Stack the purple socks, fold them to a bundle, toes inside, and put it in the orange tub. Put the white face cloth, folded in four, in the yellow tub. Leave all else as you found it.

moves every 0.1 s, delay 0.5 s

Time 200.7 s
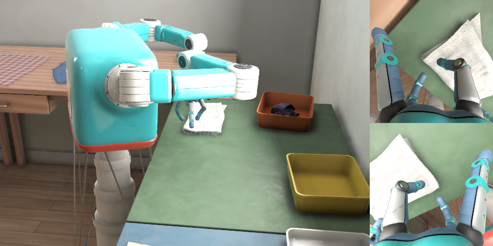C524 R504664639500600500400500493037t500474623i594500610m500525623r404500608e540610577 L508667699499600500600501498034t500524623i593500611m500476623r404500608e460614753

R554486488501489499500 L511493497500544500500
R552487488500489499500 L511494497500544500500
R546488489500491499500 L511494497500544499500
R536490492500493499500 L510494497501541499500
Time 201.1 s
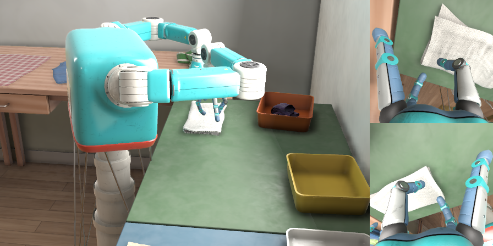C524 R527656634499600500402499478037t500474623i594500610m500525623r404500608e544604563 L513663698499600500578501438034t500524623i593500612m500476623r404500608e464611751

R522493495500495499500e500492498 L507495497501532500500
R509496498e500495500 L504496498500521500500
L501497499500510500500
L500498500500503500500
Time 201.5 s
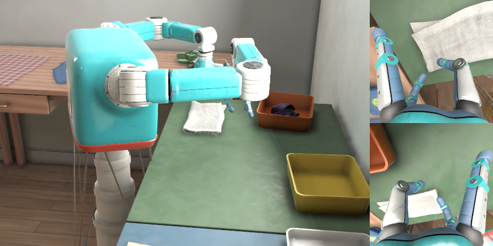C524 R548651630500600500406500465037t500474623i594500610m500525623r404500608e545602558 L518661697500600500531500405034t500524623i593500612m500476623r404500608e467611749

R499498500500500500500
hold
L499500500
L499506500500501499500
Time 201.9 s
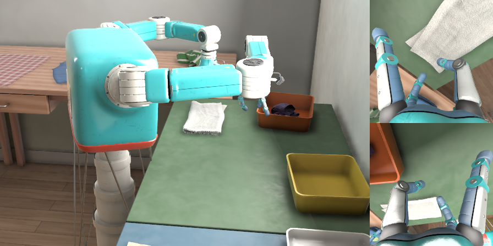C524 R556649628500600500408500460037t500474623i594500610m500525623r404500608e545600556 L521660696500600501490501401034t500524623i593500612m500476623r404500608e470610748

L500514500
L500524500500502500500
L501530501500503500500
L501529501499503500500
L501525501499503500500
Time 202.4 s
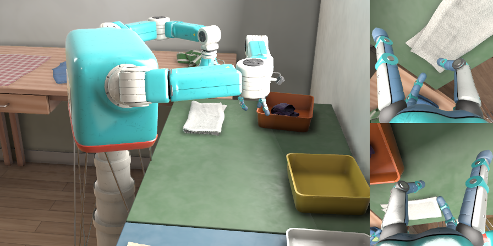C524 R556649628500600500408500460037t500474623i594500610m500525623r404500608e545600556 L521660696500600501489501401034t500524623i593500612m500476623r404500608e471610748

L500517500
L499511500
L499505500
R499499500 L499503500
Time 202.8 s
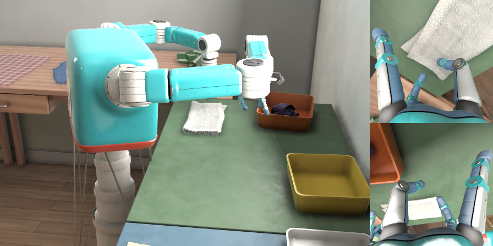C524 R556649628500600500408500460037t500474623i594500610m500525623r404500608e545600556 L522670696500600500485500401034t500524623i593500612m500476623r404500608e470615747

L499503500
hold
Lm500499501
Lt500501501
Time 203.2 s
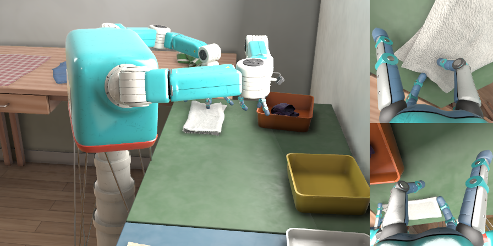C524 R556649628500600500408500460037t500474623i594500610m500525623r404500608e545600556 L522678696500600499483499402034t500523623i593500612m500477623r404500608e469620747

Lt500497501m500503501
L499502499t500496500m500504500
L499502497t500495500m500504500
L498502497t500495500m500505500
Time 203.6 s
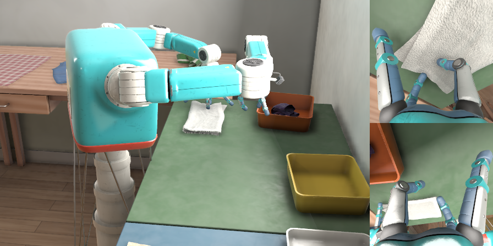C524 R556649628500600500408500460037t500474623i594500610m500525623r404500608e545600556 L522678696500600499482500402033t500523623i593500612m500477623r404500608e469620747

L498501497t500496500
L498501497t500496500m500504500
L498502497t500495500m500504500
L498502497
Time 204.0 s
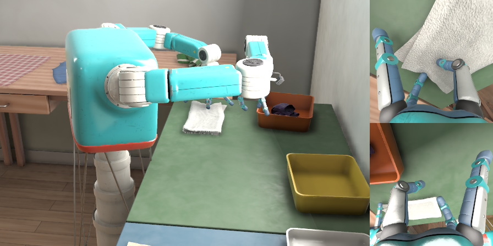C524 R556649628500600500408500460037t500474623i594500610m500525623r404500608e545600556 L522678696500600499483499402029t500521623i593500612m500479623r404500608e470620747

L498501498t500496501m500504501
L498501498t500496500
L498502497t500495500m500505500
L498502497t500495500m500501500
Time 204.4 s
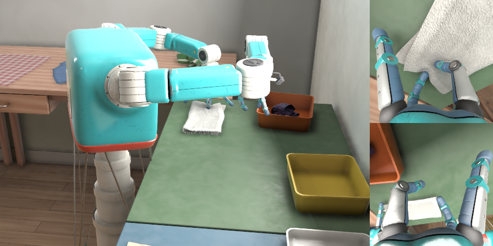C524 R556649628500600500408500460037t500474623i594500610m500525623r404500608e545600556 L522678695500600499483499402019t500516623i593500612m500483623r404500608e470620746

L498502497t500498500m500503499
Lt500488493i502500498m500521489r502500502
Lt500478483i499500500m500536473r505500504
Lt500472475i497500502m500543459
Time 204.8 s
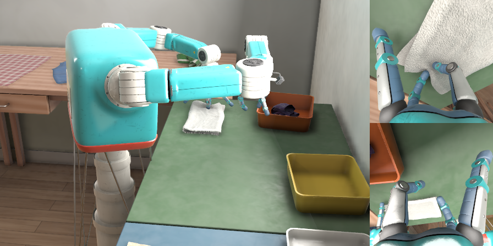C524 R556649628500600500408500460037t500474623i594500610m500525623r404500608e545600556 L521678694501600499483500402013t500511623i593500612m500485624r404500608e471620746

Li496500503m500541460r505500504
Lt500474477i497500502m500540461r505500504
L499498500500500500500r505500504
L499496498501500500500i499500500r506500504
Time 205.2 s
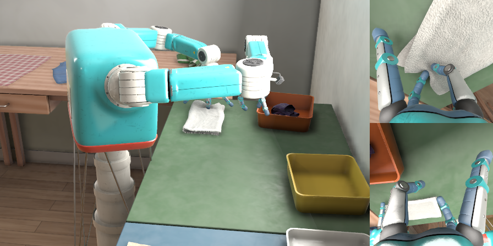C524 R556649628500600500408500460037t500474623i594500610m500525623r404500608e545600556 L521678693501600500483500402008t500507623i593500612m500486624r404500608e471620746

L498493495502500500500r506500504
L497484490504500499500r506500504
L497476486506500499500r506500503
L496472482508500499500r505500503
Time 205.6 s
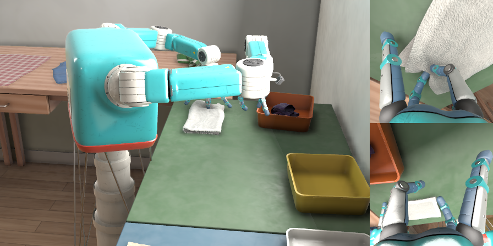C524 R556649628500600500408500460037t500474623i594500610m500525623r404500608e545600556 L521678693501600500483500402004t500505621i585500617m500488623r410500613e471620746

L495471478509500499500
L495472472509500499500r504500502e528476477
L494474468509500499500t500475478r502500501e530466472
L494476466509500498500e529463467
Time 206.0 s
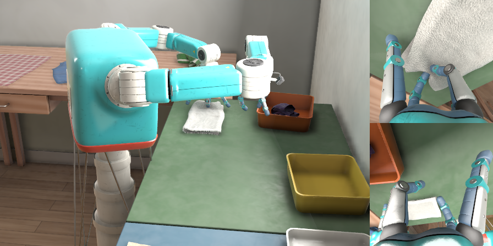C524 R556649628500600500408500460037t500474623i594500610m500525623r404500608e545600556 L521675691501600503483503402004t500505621i581500620m500488623r416500618e473619744

L493481465509500498500r501500500e527463463
L493491464509500499500e526467457
L493501463509500499500r501500500e524480452
L493508463509500498500r501500500e521486449
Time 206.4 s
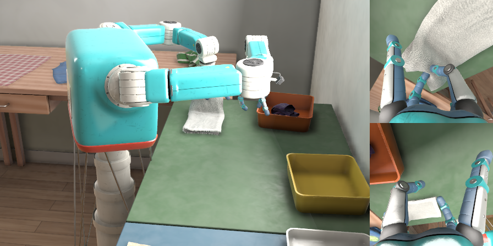C524 R556649628500600500408500460037t500474623i594500610m500525623r404500608e545600556 L520663682503599516483516403004t500505621i581500620m500488623r421500621e483611737

L493512464509500498500e518493449
L494515468507500499500e514504453
L495517472506500499500t500476479m500541460e510504459
Re500499499 L496517479504500499500e506499465
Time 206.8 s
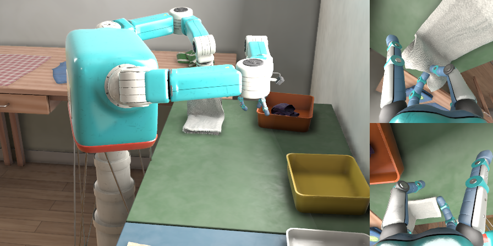C524 R556649628500600500408500460037t500474623i594500610m500525623r404500608e545600556 L517656667505595530483530406004t500504620i581500620m500488623r424500621e496595721

L496517483503500499500e504503472
L497517485503500499500
L498515487
L497512490501500500500
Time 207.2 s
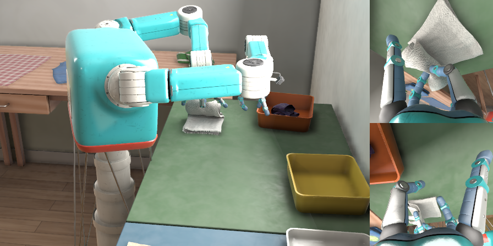C524 R556649628500600500408500460037t500474623i594500610m500525623r404500608e545600556 L515661652507590542484543411003t500504620i581500620m500487623r425500622e504593699

L498507494501500500500
L499502497
hold
hold
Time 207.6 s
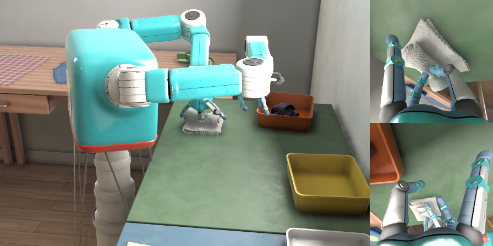C524 R556649628500600500408500460037t500474623i594500610m500525623r404500608e545599556 L514669644508587548485549414003t500504620i581500620m500487623r425500622e506594686

hold
Lt500478481m500540463r499500500
L499498499t500491492i506500496m500526480r492500496
L499496499t500511501i511500493m500502496r487500493
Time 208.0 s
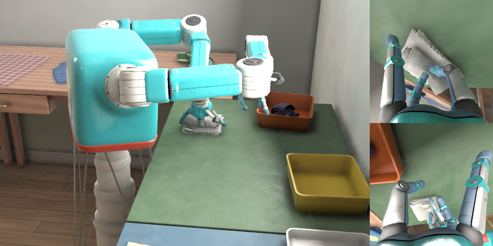C524 R556649628500600500408500460037t500474623i594500610m500525623r404500608e545599556 L513673641508587549485550415003t500504620i581500620m500487624r425500622e506597682

L499495498t500521503i516500488m500488499r485500491
L499493498t500521503m500485500r487500491
L499489498t500515502i508500493m500485502r491500493
L498481499t500504501m500493501
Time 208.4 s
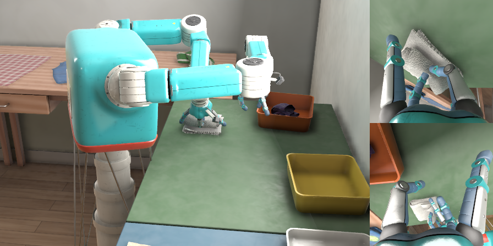C524 R556649628500600500408500460037t500474623i594500610m500525623r404500608e545599556 L513673641508587549485550415003t500504620i581500620m500487624r424500622e506597682

L499475502499500500500m500499500
L502476515496500501500t500498500i501500499m500501500
L504479531492500501500r499500499
R496499502500504500500 L507484546489500502500t500499500
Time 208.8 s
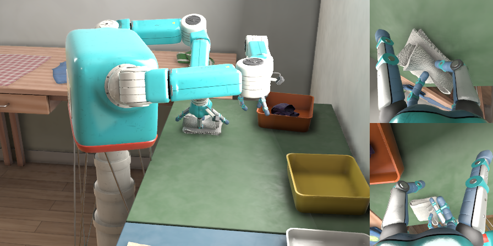C524 R556649628500600500408500460037t500474623i594500610m500525623r404500608e545599556 L513672641508587549485550414028t500522622i593500612m500481622r409500613e506596682

R492500505500510500500 L509487554487500502500
R486501511500520500500 L508489557487500502500
R480502515500530500500 L508489558487500502500
R476502517500535500500 L509489558487500502500
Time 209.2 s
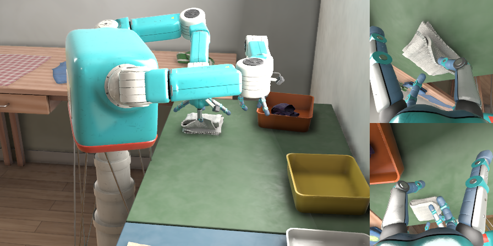C524 R556649628500600500408500460037t500474623i594500610m500525623r404500608e545599556 L514663643508588547485547413039t500526623i595500609m500474623r404500609e505591686

R474503518500537500500 L509489557487500502500
R474503519500538501500 L508489556488500502500
R475502519500538501500 L508489552489500502500e459498534
R475502518500539500500 L506491539491500501500
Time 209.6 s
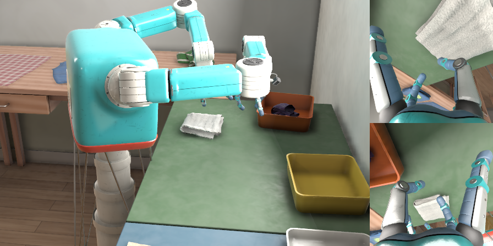C524 R553650631500600501403500475037t500474623i594500610m500525623r404500608e545600558 L517658664505595529484530406037t500525623i596500609m500475623r404500608e497588717

R474503518499539500500e494497521 L503494525494500501500
R474504518500538500500 L501497512
R475503519500538500500
R475503518500538501500
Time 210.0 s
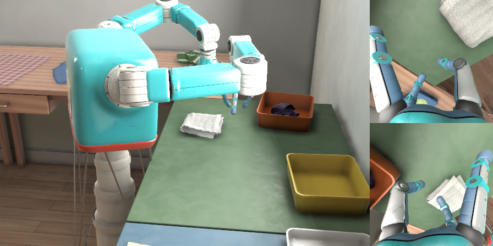C524 R543652638500600500404500529037t500474623i594500610m500525623r404500608e543601565 L521654689502599510483510402037t500525623i596500609m500475623r404500608e477588741

R475503518500538500500
R475503518500538500500
R476502517500536500500
R482501513500528500500e492499516
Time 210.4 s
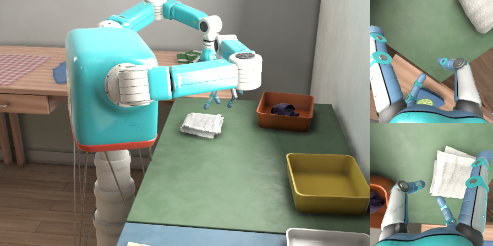C524 R532653646500600500435500576037t500474623i594500610m500525623r404500608e541601574 L522651701500600500483500401037t500525623i596500609m500475623r404500608e468587748

R488501509500519500500e495498509
R494500504500509500500
R497499501500503500500
hold
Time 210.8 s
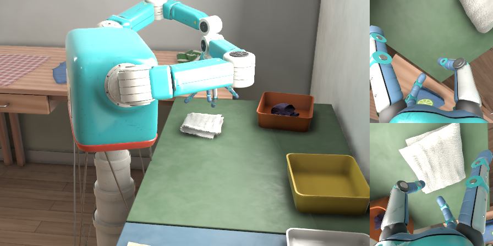C524 R521655654500600500486500599037t500474623i594500610m500525623r404500608e537602584 L522652701500600500483500401037t500525623i596500609m500475623r404500608e468588748

hold
R500500500
R500506501
R500514501501501500500
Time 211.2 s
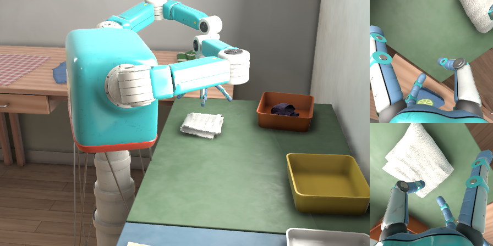C524 R516657659500600499517501599037t500474623i594500610m500525623r404500608e534602589 L522652701500600501483500401037t500525623i596500609m500475623r404500608e468588748

R500523502501502500500
R500529503500502500500
R500528503
R500523502500501500500
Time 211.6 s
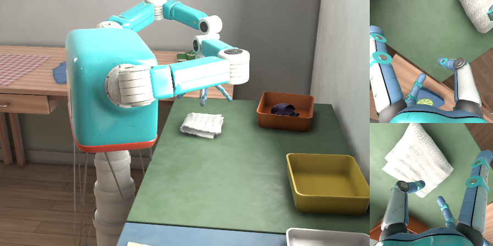C524 R516657659500600500517500599037t500474623i594500610m500525623r404500608e534602589 L522651701500600500483500401037t500525623i596500609m500475623r404500608e468588748

R500516501
R499509500
R499505500
R499503500
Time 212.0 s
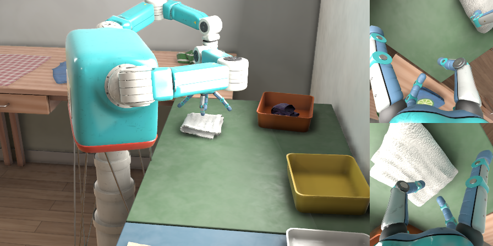C524 R516668660500600500520500598037t500474623i594500610m500525623r404500608e534608590 L523652701500600500483500401037t500525623i596500609m500475623r404500608e468588748

hold
hold
Rt500503501i502500498m500496500
R499501499501500500500t500504501m500495500
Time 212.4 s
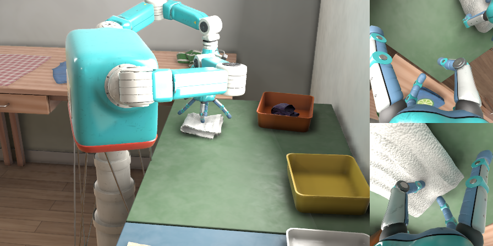C524 R516675660500600500520500598037t500475623i594500610m500525623r404500608e533613590 L522651701500600501483501401037t500525623i596500609m500475623r404500608e468588748

R499501498m500495500
R499501498t500505500m500494500
R499501498t500505500m500494500
R499501498t500505500m500494500
R499501498t500500499m500493499
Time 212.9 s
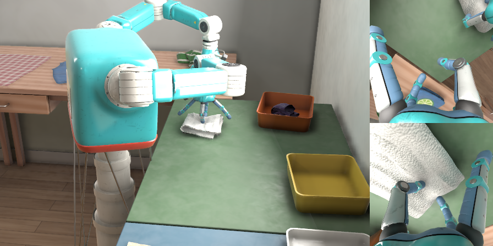C524 R516675660500600500520500598035t500476623i594500611m500524623r404500608e533613591 L522651701500600501483501401037t500525623i596500609m500475623r404500608e468588748

R499501498t500499500m500492499
R499501498m500492499
R499501497m500493499
Rm500492499
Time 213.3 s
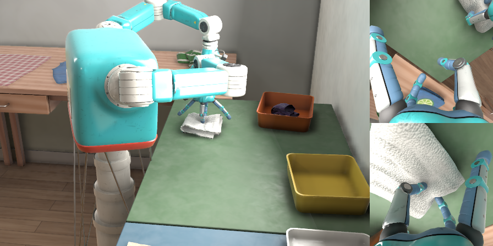C524 R516675660500600500520500598025t500480623i594500611m500519624r404500608e533613590 L522652701500600501483501401037t500525623i596500609m500475623r404500608e468588748

R499501497m500492499
R499501497m500491498
R499501496t500505498m500487493
Rt500518491i500500499m500470478r501500502
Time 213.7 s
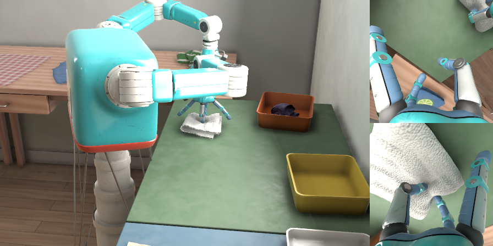C524 R516675659500600500520500598020t500481622i594500611m500514625r404500608e534613589 L522652701500600500483500401037t500525623i596500609m500475623r404500608e468588748

R499501497t500527482i498500502m500460461r503500503
Rt500528480i495500504m500461458r505500504
Ri495500504r505500504
Ri495500503m500462459r505500504
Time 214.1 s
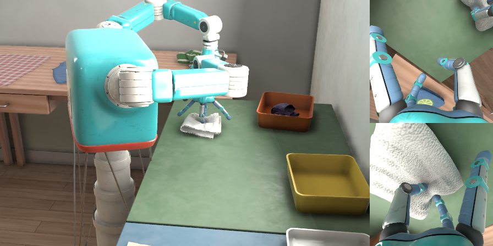C524 R516675658500600501520499598016t500481623i594500611m500511625r404500608e534613588 L522652701500600500483500401037t500525623i596500609m500475623r404500608e468588748

R499498500i496500503r505500504
R499495500i497500502r506500504
R500490499i496500502r506500504
R500481499i498500501r506500504
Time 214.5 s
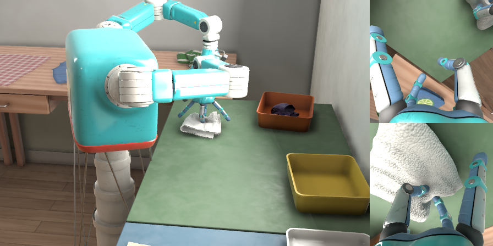C524 R516675658500600501520500598007t500486620i590500614m500507623r407500611e534613588 L522652701500600500483500401037t500525623i596500609m500475623r404500608e468588748

R500472499500501500500i498500501r506500503
R501465498500502500500i496500502r506500503
R503461496500504500500r505500503
R505458494499505500500r505500502
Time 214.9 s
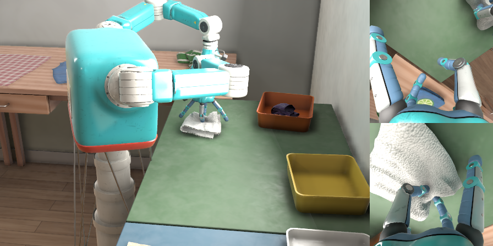C524 R516673658500600500520500598007t500486620i584500618m500506623r414500616e534612588 L522652701500600500483500401037t500525623i596500609m500475623r404500608e468588748

R506458491499507500500i497500501r504500502
R507462485500510500500i497500501
R509468476500514500500t500525482i497500501e509479477
R511477464499520500500i498500501e512484466
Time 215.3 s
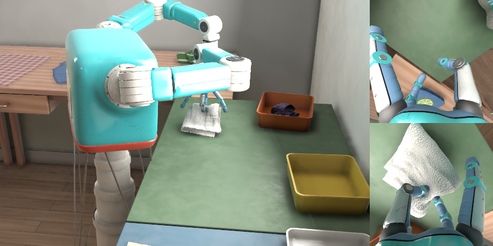C524 R516662657500600501522499597007t500486620i581500619m500506623r420500620e535607587 L522651701500600500483500401037t500525623i596500609m500475623r404500608e468588748

R513484455499524500500
R514490449500525500500
R515493445500524500500
R516495443499522500500
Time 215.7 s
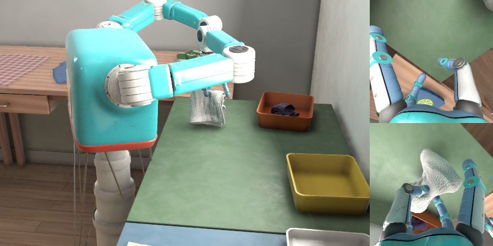C524 R519645652500600500535500594006t500487620i577500621m500506623r424500622e537598583 L522652701500600500483500401037t500525623i596500609m500475623r404500608e468588748

R517498442499521500500
R517499441499520501500
R517499441500520501500
R517499440500520500500
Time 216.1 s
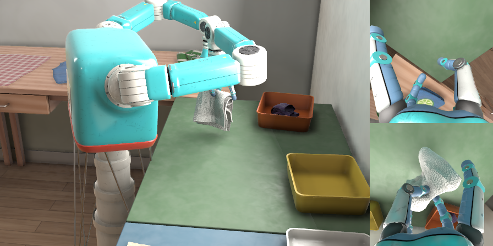C524 R526639632500600501565499576006t500487620i576500622m500506623r425500622e543593565 L523652701500600500483500401037t500525623i596500609m500475623r404500608e468588748

R517499440499520500500e477493439
R518499441499520500500
R518499441499519500500
R518499441499519500500
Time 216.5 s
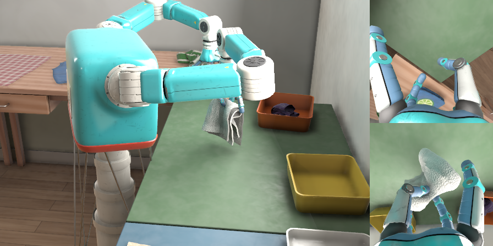C524 R534639606500600500585500553006t500487620i575500622m500506623r425500622e544593538 L523652701500600500483500401037t500525623i596500609m500475623r404500608e468588748

R518500441499519500500
R519501446500516499500
R521503451499513499500
R522504458499509500500
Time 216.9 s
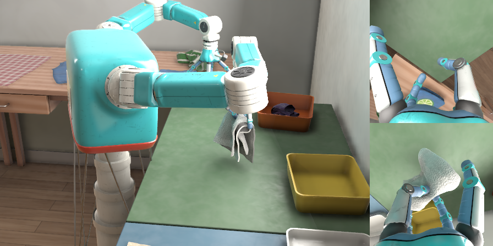C524 R542639581500600500597500525006t500487620i575500622m500506623r425500622e534591511 L522652701500600500483500401037t500525623i596500609m500475623r404500608e468588748

R521505465500506500500
R516504474500504500500
R510502484499503499500
R504500492m500462460
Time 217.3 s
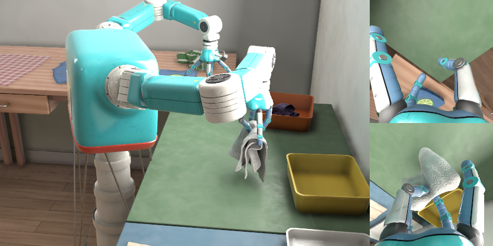C524 R550640556500600500600500500005t500487620i575500622m500506623r425500622e519589493 L522651701500600500483500401037t500525623i596500609m500475623r404500608e468588748

hold
hold
hold
hold
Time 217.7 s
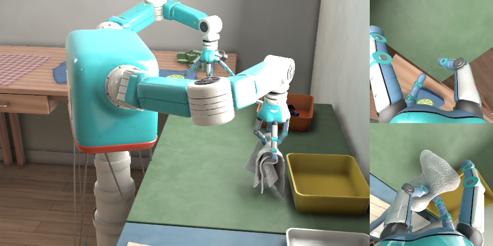C524 R559642542500600500600500491005t500487620i575500622m500506622r425500622e512589487 L522651701500600501483501401037t500525623i596500609m500475623r404500608e468588748

hold
hold
R499498501
hold
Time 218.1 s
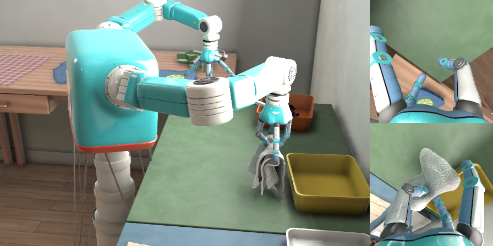C524 R559642541500600500600500491005t500487620i575500622m500506622r425500622e512589487 L522651701500600501483501401037t500525623i596500609m500475623r404500608e468588748

hold
hold
hold
hold
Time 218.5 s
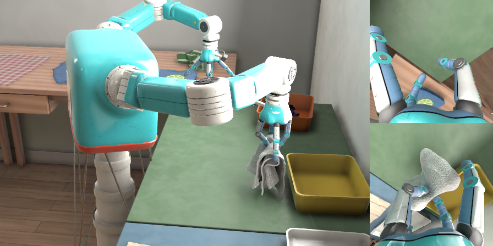C524 R559642542500600500600500491005t500487620i575500622m500506622r425500622e512589487 L522651701500600501483501401037t500525623i596500609m500475623r404500608e468588748

hold
hold
hold
hold
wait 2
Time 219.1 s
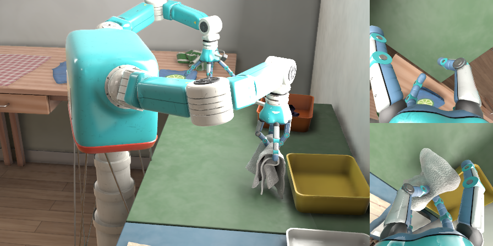C524 R559642542500600500600500491005t500487620i575500622m500506622r425500622e512589487 L522652701500600501483500401037t500525623i596500609m500475623r404500608e468588748

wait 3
R505501500
R513504499
R523507498e513506508
R532510497e518506513
R539511497e522509517
R542511496500501500500e522514518
R542511495
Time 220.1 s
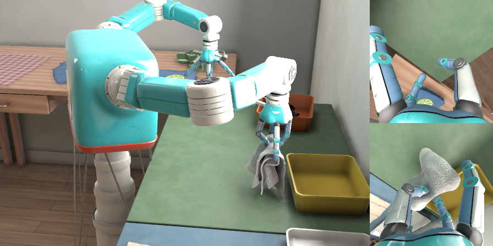C524 R560642542500600500600499491005t500487620i575500622m500506622r425500622e512589487 L522651701500600501483501401037t500525623i596500609m500475623r404500608e468588748

R541512495
R539513496
R536515496
R534516496
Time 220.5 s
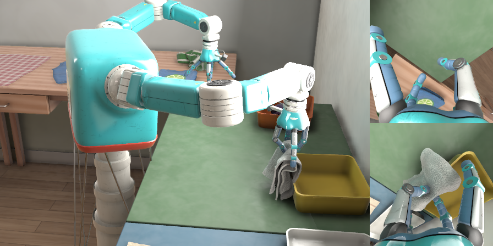C524 R574647541500600500600500491005t500487620i575500622m500506622r425500622e520592493 L522652701500600501483501401037t500525623i596500609m500475623r404500608e468588748

R532515496
R526515497
R519515498499500499500
R511511498
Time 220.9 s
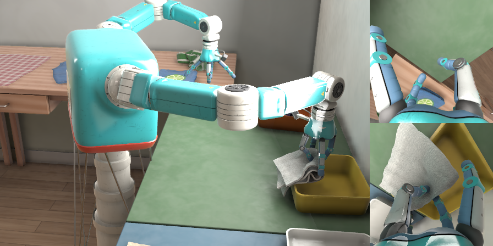C524 R594654539499600500600501490005t500487620i575500622m500506622r425500622e532601505 L522652701500600501483501401037t500525623i596500609m500475623r404500608e468588748

R504506499
R501502499
hold
hold
